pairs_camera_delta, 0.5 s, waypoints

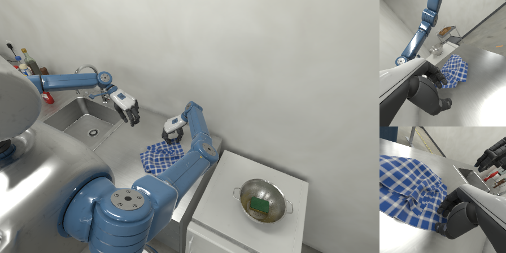R -107 94 1387, -4 69 73, -99 7 -11, 27, tips 21 41 177, 34 88 178, 9 89 178, -14 57 94, -30 55 85. L -365 -31 1287, 11 76 64, -84 -27 46, 43, tips 21 -34 177, 34 -99 178, 9 -99 178, -14 -57 94, -30 -56 84. Camera 1149, 3 -69 -72

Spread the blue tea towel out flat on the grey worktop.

R: position x=+0 y=+2 z=+1 rotation rx=-0.1 ry=-0.2 rz=+0.2 grip=-20 thumb thumb_x=+1 thumb_y=+10 thumb_z=+0 index index_x=+0 index_y=-12 index_z=+0 middle middle_x=+0 middle_y=-10 middle_z=+0 ring ring_x=-1 ring_y=+0 ring_z=+0 little little_x=+0 little_y=+0 little_z=+0 | L: position x=+0 y=+0 z=+0 grip=+1 thumb thumb_x=+0 thumb_y=+0 thumb_z=+0 index index_x=+0 index_y=+0 index_z=+0 middle middle_x=+0 middle_y=+0 middle_z=+0 ring ring_x=+0 ring_y=+0 ring_z=-1 little little_x=+0 little_y=+0 little_z=+0
